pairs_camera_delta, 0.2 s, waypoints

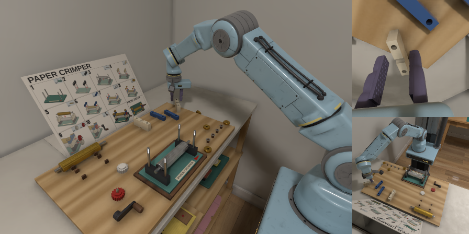R -12 -88 881, -2 85 52, -99 6 -14, 30. Camera 1277, 2 -85 -52

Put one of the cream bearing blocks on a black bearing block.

position x=+7 y=-3 z=+25 rotation rx=+0.0 ry=-0.1 rz=-0.1
